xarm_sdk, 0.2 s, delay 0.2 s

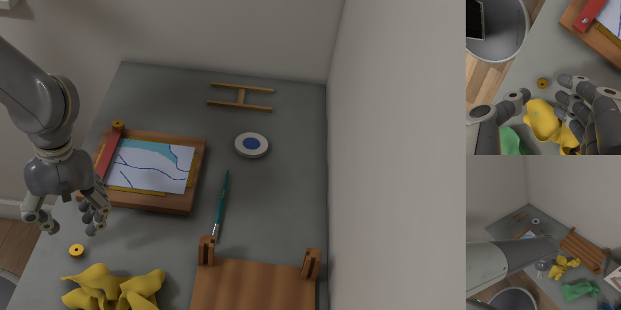R 428 -169 96, 0 1 -100, 100 10 0, 40, tips 0 -33 176, 30 30 178, 0 30 178, -30 30 178. Base. Camera 474 -864 905, 26 67 -69, 95 -30 6
arm.set_servo_cartesian([427.6, -169.2, 95.9, 179.9, -0.4, 95.7])
arm.set_gripper_position(223)
arm.move_thumb(0.0, -33.1, 175.6)
arm.move_index(30.3, 30.3, 178.0)
arm.move_middle(0.0, 30.2, 177.9)
arm.move_ring(-30.3, 29.9, 177.8)
base.move(0.0, 0.0, 0.0)

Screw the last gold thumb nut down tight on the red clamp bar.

arm.set_servo_cartesian([423.9, -178.5, 95.8, 179.9, -0.4, 102.2])
arm.set_gripper_position(225)
arm.move_thumb(0.0, -32.6, 175.6)
arm.move_index(30.3, 30.4, 177.9)
arm.move_middle(0.0, 30.3, 177.8)
arm.move_ring(-30.3, 30.2, 177.8)
